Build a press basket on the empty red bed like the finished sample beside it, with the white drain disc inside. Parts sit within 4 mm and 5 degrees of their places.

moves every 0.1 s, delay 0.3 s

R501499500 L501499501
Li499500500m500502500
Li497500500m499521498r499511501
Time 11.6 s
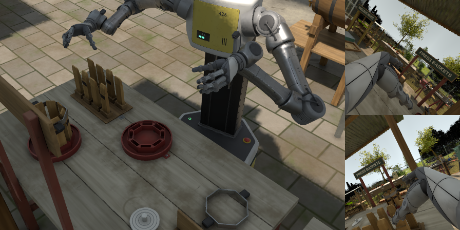C541 R402702598527528408415462463104t509490633i525612635m507613635r489613631e450714730 L522671497402517487490517598104t509510633i525388635m507387635r489387631e633726519

Li494500500m498547484r499545493
L502499500i493500500m500559458r500564468
Lm501543454r501555443
Li497500500m502519466r502526449
hold
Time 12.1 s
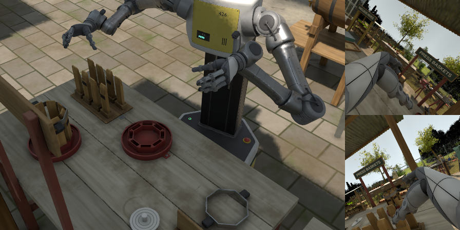C541 R402702598527528408415462463104t509490633i525612635m507613635r489613631e450714730 L522671497402518487490517598089t509510633i521388635m505423627r488416630e633725519

Lm500501493
Lm500500495r500500497
R502496501 L501497501
R502490501e500492500 L501491501e500492500
R501482501e500483499 L502483501e500484501
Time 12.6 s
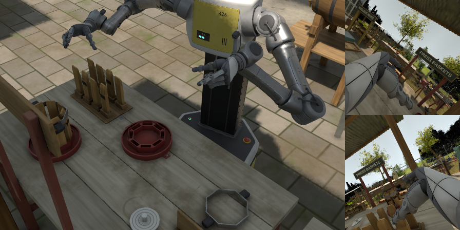C541 R402702598527528408415462463104t509490633i525612635m507613635r489613631e450714730 L522670497402518487490517598073t509510633i516388634m506453583r489457573e633725519

R501476501e499477499 L502476501e500478500
R501472501e498476500 L502472500e498475497
R501475500e498478499 L501475500e499476498
R501477500e499479499 L501477500e500478499
R501479500e500480499 L501479500e500480501
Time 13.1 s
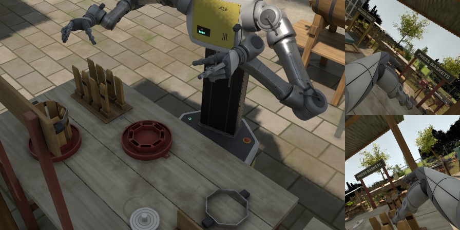C541 R402693598527528408415462463104t509490633i525612635m507613635r489613631e450708730 L522662497402517487490517598074t509510633i516388634m506453581r489457571e633719519

R502478501e500479499 L502478501e500479501
R502480501e500480499 L502481501e501481502
R501486501e501484499 L502487501e502486504
hold
R501498500
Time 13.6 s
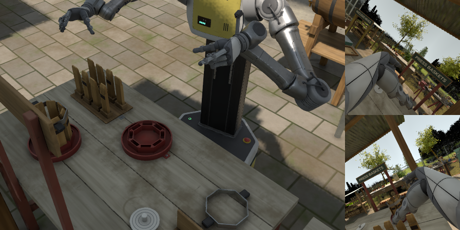C541 R402681598527528408415462463104t509490633i525612635m507613635r489613631e449696730 L522650497402518487490517598074t509510633i516388634m506453581r489457571e633707518

L501499500
hold
hold
B500501500
B501507497
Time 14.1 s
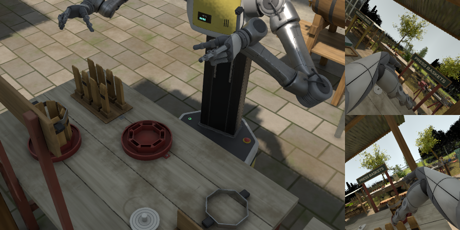C541 R401679598527528408415462463104t509490633i525612635m507613635r489613631e450692730 L522648497402518487490517598074t509510633i516388634m506453581r489457571e633703519

B502517491
B503528484
B504539479
B505548475
B506556471
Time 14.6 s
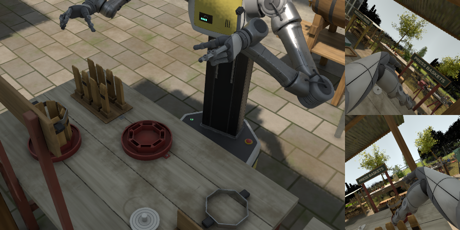C541 R404680599526528407415462465104t509490633i525612635m507613635r489613631e453692729 L523648496402518488491517598074t509510633i516388634m506453581r489457571e635703517

B507561468
B508564466
B508566466
B507565466
B507562467
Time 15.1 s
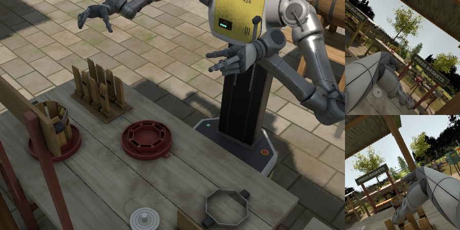C541 R424679598516528405411462474104t509490633i525612635m507613635r489613631e484692723 L531648482402517499502517599074t509510633i516388634m506453581r489457571e643703494

B507557470
B506551474
B504542478
B503532483
B502521489
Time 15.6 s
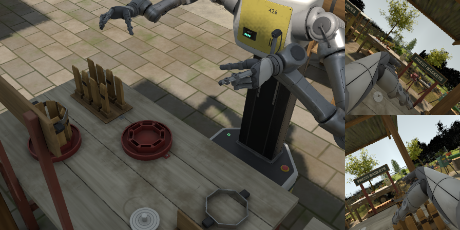C541 R446679594504528404409462485104t509490633i525612635m507613635r489613631e521692711 L538648466402517511514517598074t509510633i516388634m506453581r489457571e651703464

B501510495
hold
hold
hold
hold
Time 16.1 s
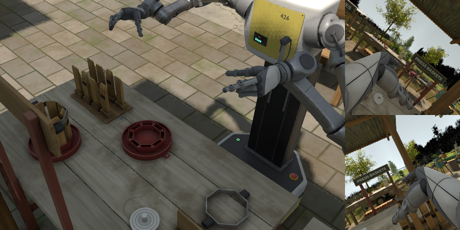C541 R454679591500528404408462489104t509490633i525612635m507613635r489613631e537692704 L541648460403517515518517597074t509510633i516388634m506453581r489457571e653703450

hold
hold
hold
hold
hold
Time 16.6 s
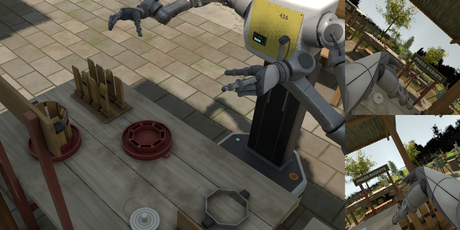C541 R453679592500528404408462489104t509490633i525612635m507613635r489613631e537692705 L540648460403518515518517597074t509510633i516388634m506453581r489457571e653703450

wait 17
R499499493500498502500t500503501i500497501m500497500r500497500 L495502496498501496500t501495501i500507501
R496500483499495504500t501507501i500493501m500493500r500493500 L487506492495503490500t501491501i500511501
R491505471499491505500t502510500i500490500m500490500r500490500 L475513486492505483500t502489501i500513501
R486509461499488506500t502510500i500490500m500489500r500489500 L466519479490507478500t502490500i500511500
R483511451501486509500t502509499i500491499m500489500r500489500 L461524473488510472500t502491500i500510500e489442476
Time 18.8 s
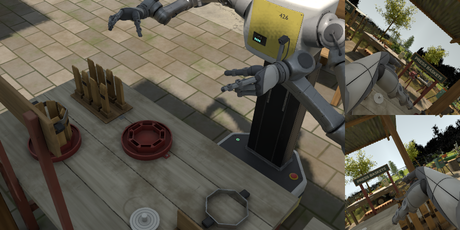C541 R453679591501528404409461488104t509490633i525612635m507612635r489612631e536692704 L539649460403520515519517597072t509509633i516389635m506453581r489457571e653702449

R482511446503485511500t501509500i500491500m500489500r500489500 L462526468487513468500t502491500i500511500
R482507447506487513500t502510500i500490500m500489500r500489500 L469526468488515469500t502490500i500511500
R482503452508489514500t502511500i500490500m500489500r500489500 L476524471490516472500t502490500i500511500
R482500456511491514500t502511500i500489500m500489500r500489500 L482523476492517477500t502491500i500511500
R482497459513494514500t502511500i500489500m500489500r500489500 L485523480493518480500t502491500i500505500
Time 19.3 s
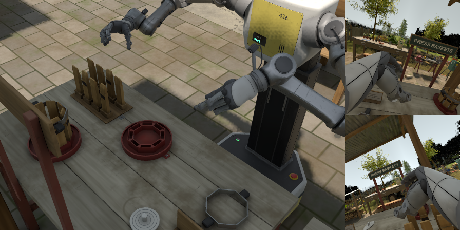C541 R446684568518530406420449468074t511506634i525596635m506596635r489596631e510685692 L521662449425562522543522588046t511493634i516409635m506453581r489457571e648677439

R481495462515498514500t501509501i500489500m500489500r500493500 L486524484494519484500t501492500i499505500
R480494464516500514500t501508501i500495500m500495500r500495500 L485525488494520487500t501497500i500501500
R480493466518503514500t500502500i500496500m500496500r500496500 L485528491493521490500i500508499m500500499
R482493468519506513500i500499500m500499500 L485530491492521492500i500502500m500499500
R486495471519508512500t500504499i500495500m500497500 L484533492490521495500t501497500
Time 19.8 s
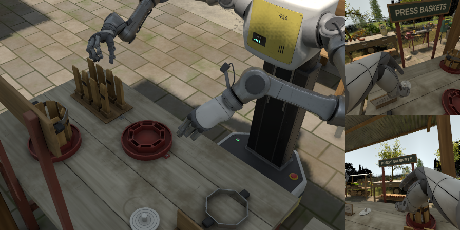C541 R436686545522552418441440446041t514522634i525579636m506579635r489579631e486668673 L512677436465589529575508566026t514479634i516421636m507453580r489457571e635659436

R489496474519509512500t500501500i500499500m500499500 L483534493489521498500t500494499i500503499
R493499477520510511500t500503500i500498500 L483536494487521499500t501488498i501511498m500500497r500499497
R497502481521511511500t500500501i500501500m500501500 L482537493485522501500t500499500i500499500m500501500r500499500
R502506488522512511500 L481538492483522502500m500500501r500500501
R506510494523512510500e493475470 L481538491481522504500
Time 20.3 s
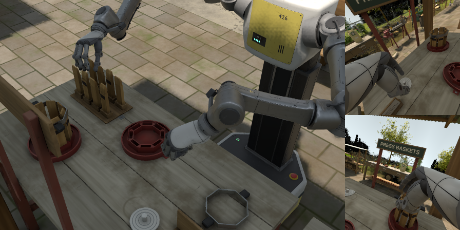C541 R425686529500579439447448433031t515527634i525574636m506574635r489575631e476650656 L503695432489597523595504530021t514476634i516425635m507453580r489457571e621661439

R509512501524511509500e494478471 L482537491479522505500
R512513508526510509500 L482536490477521505500
R516515516527510508500t500500499 L482534488475521506500
R518516522528509508500 L483532487474521506500
R518515525527508507500 L485527488475518506500
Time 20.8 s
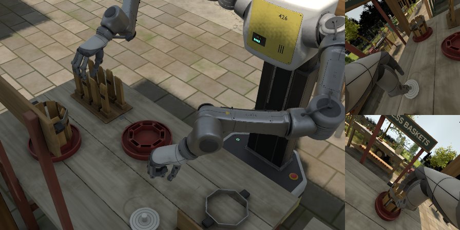C541 R424691525475594477441466427032t515526635i525574636m506575635r489575631e472635641 L492716426489599496599510487020t514474634i517424635m507453580r489457571e608669444

R517512526525507505500 L488521489478515505500
R515508521519505503500 L492514492483512504500
R511505515514503502500 L495508495488508503500
R507503508508502501500 L499503498493504501500
hold
